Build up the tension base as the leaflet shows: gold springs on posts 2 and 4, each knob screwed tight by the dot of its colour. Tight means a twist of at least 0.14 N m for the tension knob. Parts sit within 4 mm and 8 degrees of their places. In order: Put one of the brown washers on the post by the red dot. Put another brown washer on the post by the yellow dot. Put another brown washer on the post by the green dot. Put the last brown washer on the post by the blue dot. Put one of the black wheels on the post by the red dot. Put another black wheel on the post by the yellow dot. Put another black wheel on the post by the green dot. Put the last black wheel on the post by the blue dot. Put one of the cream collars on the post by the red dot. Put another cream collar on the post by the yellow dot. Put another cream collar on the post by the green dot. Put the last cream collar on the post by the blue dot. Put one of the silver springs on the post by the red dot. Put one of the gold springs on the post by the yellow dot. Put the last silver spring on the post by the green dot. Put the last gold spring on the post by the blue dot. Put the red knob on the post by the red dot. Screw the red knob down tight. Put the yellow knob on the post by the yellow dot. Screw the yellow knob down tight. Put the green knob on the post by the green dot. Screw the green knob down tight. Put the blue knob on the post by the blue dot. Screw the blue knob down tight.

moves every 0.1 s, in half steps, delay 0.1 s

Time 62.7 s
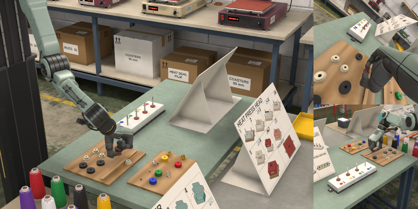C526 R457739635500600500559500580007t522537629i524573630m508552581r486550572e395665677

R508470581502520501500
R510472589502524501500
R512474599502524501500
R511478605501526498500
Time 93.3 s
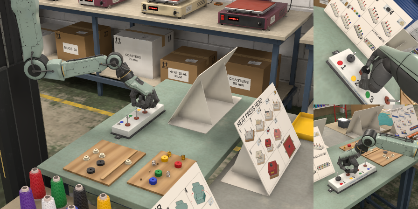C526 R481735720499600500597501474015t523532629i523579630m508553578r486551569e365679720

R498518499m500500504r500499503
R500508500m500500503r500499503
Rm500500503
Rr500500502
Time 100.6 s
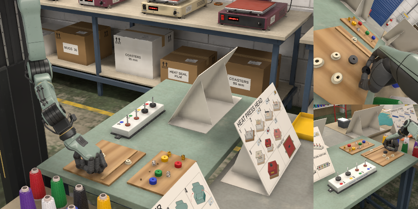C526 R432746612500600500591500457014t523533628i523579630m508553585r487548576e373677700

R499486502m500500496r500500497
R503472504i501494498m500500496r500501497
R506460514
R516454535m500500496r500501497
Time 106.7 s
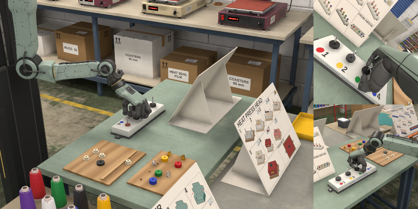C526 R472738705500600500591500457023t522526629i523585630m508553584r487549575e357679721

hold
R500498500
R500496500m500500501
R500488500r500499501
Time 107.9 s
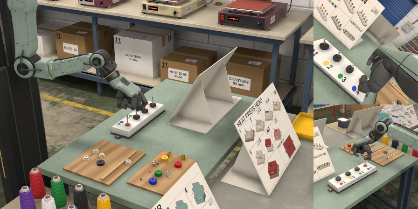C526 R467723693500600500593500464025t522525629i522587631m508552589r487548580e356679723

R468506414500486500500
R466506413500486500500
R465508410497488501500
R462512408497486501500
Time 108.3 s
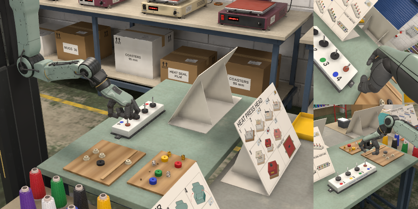C526 R459724673500600501597500474025t522525629i522587631m508552589r487548580e358679725

R462516404499486502500
R461518401499486502500
R460522398497484501500
R459526400497484501500
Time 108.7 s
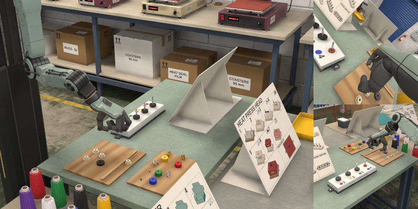C526 R451728652501600501599499486025t522525629i522587631m508552589r487548580e366679720

R463528406499486502500
R466530413499488502500
R471532429499490502500
R478534446499492502500
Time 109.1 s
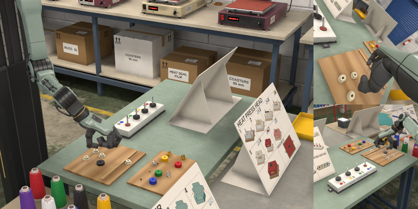C526 R443734632501600501600499496025t522525629i522587631m508552589r487548580e373678706

R486532466
R491526482497498501500
R497518494
hold
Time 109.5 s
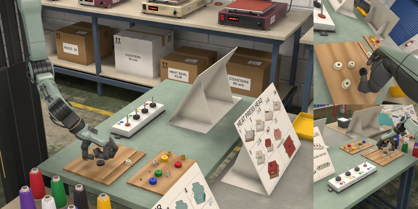C526 R440741625500600501600500500025t522525629i522587631m508552589r487548580e375677698

R500502500
hold
R500500500
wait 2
R502508501
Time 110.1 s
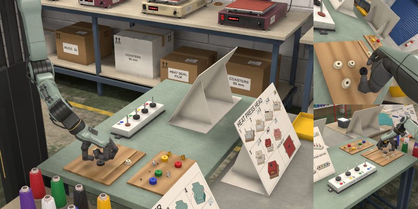C526 R440742625500600500600500500025t522525629i522587631m508552589r487548580e375677698

R502516501
R502518501
R500516500
R500512500
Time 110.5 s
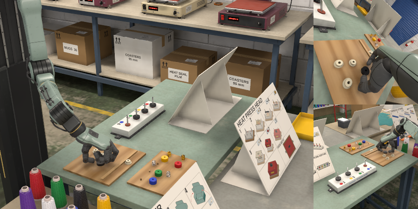C526 R440745625500600500600500500025t522525629i522587631m508552589r487548580e375677698

R500508500
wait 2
Rt500502499i500499500
Rt500506499i501495500
hold
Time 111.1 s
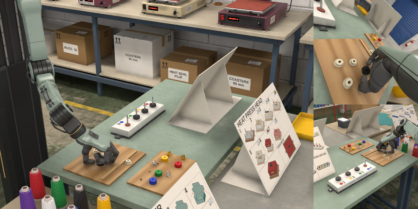C526 R440746625500600500600500500025t522526629i522586630m508552589r487548580e376676698

Rt500504500
Ri500496500
Ri500496500
Rt500502500i500496501
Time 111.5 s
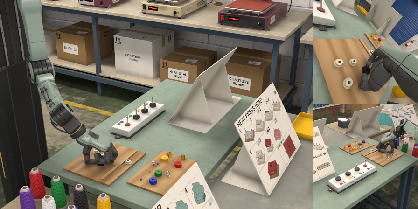C526 R440746625500600500600500500017t522531629i523582630m508552589r487548580e376676698

Rt500498500i500500501
Rt500501499i500499499m500500499r500500499
Rt500503499i500497499m500500496r500500496
Ri501496499
R500500500t501504499i501495499m500500496r500500496
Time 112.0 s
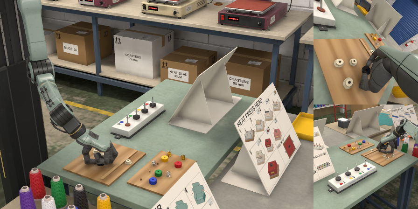C526 R440746625500600500600500500015t522532628i523580629m508553588r487548578e376676698

R500496500m500500496r500500497
R500490500t500504499m500500496r500500497
R501480503t500502500i500498500m500500496r500501497
R503466511
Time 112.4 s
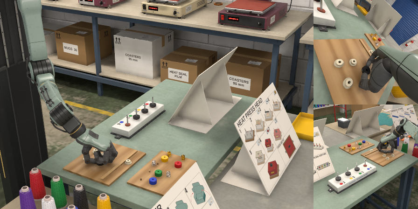C526 R440745625500600500600500500014t523533628i524579630m508553582r487548574e375677698

R509456525500498500500t500501499i500498500m500500499r500502499
R518454552t500502499m500500501
R527458575502496501500
R531464588t500503499i501496499m500501500r500500499
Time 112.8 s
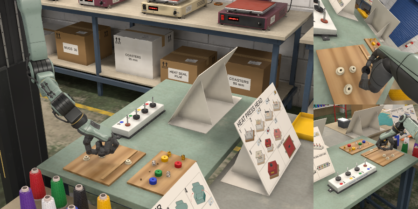C526 R442736631500600500600500501014t523533629i523579631m508553580r487550572e374678703

R534470596500496500500i501496498m500501498r500500498
R536476600501496498500t500504499i501495498m500501497r500501497
R536480600503496499500t500504498m500500497
R534482599503496499500r500501498
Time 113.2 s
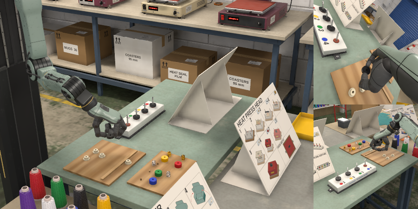C526 R450729652499600499600501503014t523533629i524579630m508554579r487551570e369679715

R534484599501496498500t500505498i500495498m500500498
R534486596501496498500
R532488591503496499500
R527492579503496499500
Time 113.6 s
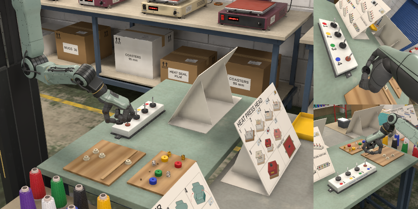C526 R457726674499600499600501506014t522533628i523579630m508554576r487552568e363679722

R523494564
R518496548501498498500
R512498533
R505500516t500504499i501495499
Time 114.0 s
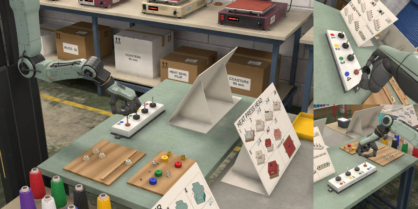C526 R462724688499600499600501508014t522533628i523579630m508554576r487552568e359679724

R503502504t500502499i501497499m500500501
Rm500500503r500499502
Rt500502499i500497499m500499504r500499503
Rm500499504r500499504
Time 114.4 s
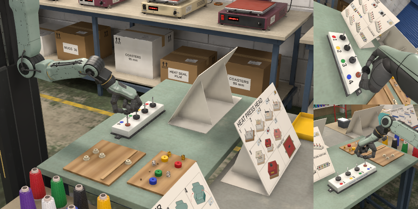C526 R463724690500600500600500508014t522533629i524579630m508554577r487551568e359679724

hold
hold
hold
hold
R499508502
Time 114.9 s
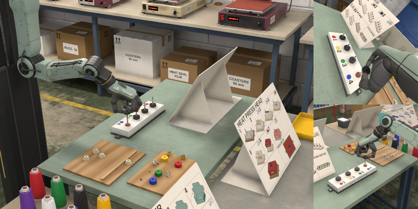C526 R463724690500600500600500508014t522533629i523579631m508553581r487550572e359679724

R499514502
R499516502
R500516500
R500510500
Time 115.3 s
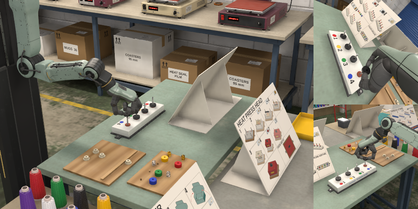C526 R463727691500600500600500508014t522533629i523579631m508553581r487550572e359679724

hold
hold
R500512500
R500528500
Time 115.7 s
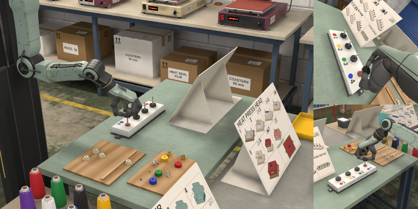C526 R463728691500600500600500508014t522533629i523579631m508553581r487550572e358679724

R500538500
R500540500
R500530500t500501500m500500501r500499501
R500518500m500500502r500499502
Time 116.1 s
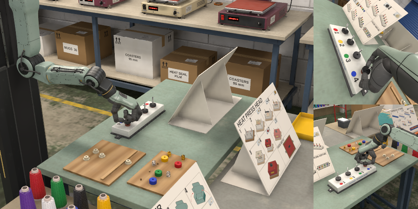C526 R463736691499600500600501508014t522533629i523579631m508553581r487550572e358679724

Ri501498499m500500502
R500502500m500500502r500500502
Ri500498499
Rt500501499m500500502
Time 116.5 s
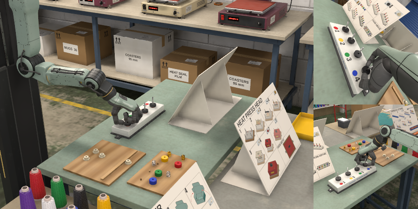C526 R463738691500600500600500508014t522532629i524579630m508553584r487549574e358679724

Rm500500501
Rt500501500i501499500m500500499
Rt500499500i501500500m500500499
Ri500501500
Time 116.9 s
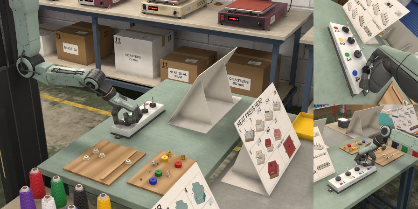C526 R463738691500600500600500508015t522532629i524579631m508553584r487549575e358679724

Rt500499500i500501500
Rt500498500i500502500
Rt500497500i500503499
R500498500
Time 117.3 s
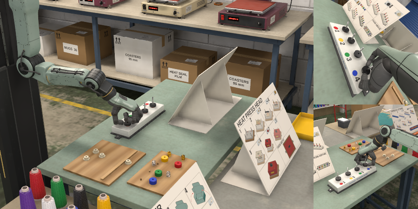C526 R463738691500600500600500508017t522530629i524581631m508553584r487549575e358679724

Rt500499500i499501500m500500503r500499502
Rm500500504r500499503
R500498500m500500504r500499504
R500490500m500500503
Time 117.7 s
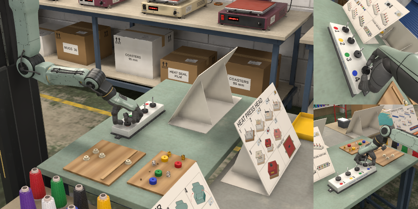C526 R463738691500600500600500508020t522529629i523583630m508552587r487548577e358679724

R500480500
R500466500
R496454498
R487450482
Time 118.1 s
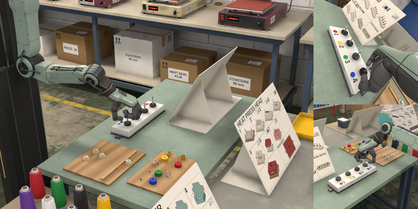C526 R463732691500600500600500508020t522529629i523583630m508552589r487548579e358679724

R475456462
R462476442
R451498425
R447510421
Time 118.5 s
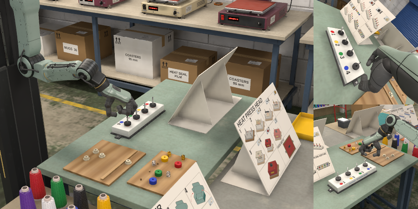C526 R456725681500600500600500508020t522529629i523583630m508552589r487548579e359679725

R447516421
R447520419
R447524421
R449528424
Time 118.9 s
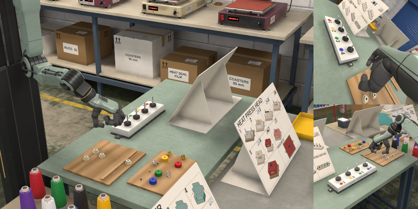C526 R444728663501600500600499508020t522529629i523583630m508552589r487548579e362679724

R453530430
R462532442
R471532456
R481530472
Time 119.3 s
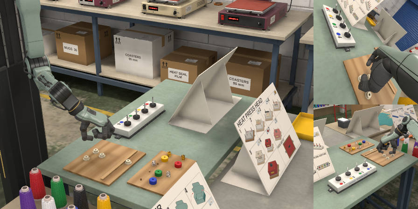C526 R435735649501600501600499508020t522529629i523583630m508552589r487548579e366679719

R489526486
R497516494
R498508499
hold
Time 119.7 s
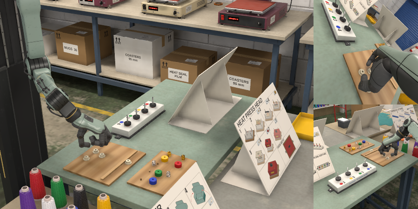C526 R433739646500600500600500508020t522529629i523583630m508552589r487548579e367679716

hold
hold
R502510505t500504500i500497500
R501518507t500502499i500498499
R499522506t500504499i500496499m500500497r500501498
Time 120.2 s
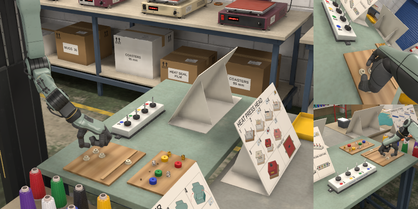C526 R433741647500600500600500508019t522529629i523582630m508552589r487548579e367679717

R501520503t500501500i500499500m499500500r500500501
R500514500t500499500r500500501
R501506498t500502499i500497499m500500499r500500499
R500504500t500499500i500500501m500500501r500500501
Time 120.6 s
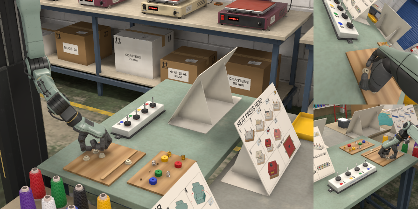C526 R433745648500600500600500508015t522532629i523580630m508552589r487548580e367679717

Rt500502500i500498500m500500501r500500499
Rt500500501i500501501m500500502r500500501
hold
Rt500501500i500499500
Rt500504500i501495500
Rt500505500
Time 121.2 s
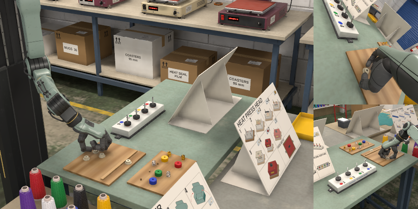C526 R433745648500600500600500508013t522533629i523579631m508552590r487548580e367679717

Ri501495500
Ri500495500
Rt500501500i500495500
Rt500502500i500495500
